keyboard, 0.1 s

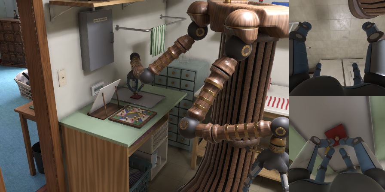R -70 891 2209, 1 100 -1, -98 1 19, 31, tips 0 -25 179, 25 0 179, 0 25 179, -25 0 179. L 539 822 956, 0 100 0, -23 0 97, 195, tips 0 110 179, 110 0 179, 0 -110 179, -110 0 179. Base. Camera 959, 0 39 92, 100 -1 0

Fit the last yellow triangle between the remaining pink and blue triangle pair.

R> f3 w20 q7 x1
